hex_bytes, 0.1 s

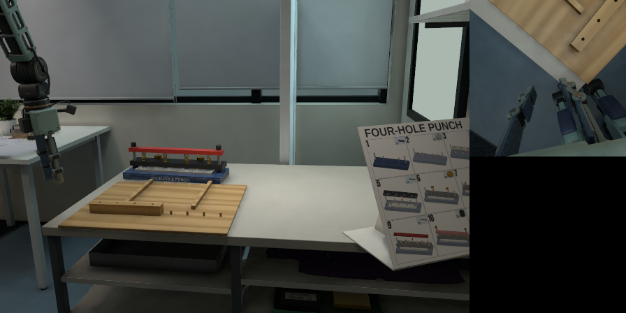R -504 325 1119, 6 100 6, 71 0 -70, 50. Base. Camera 439, -1 25 97, 100 2 0

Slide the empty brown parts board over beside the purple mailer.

800800800800800800A2E829720851
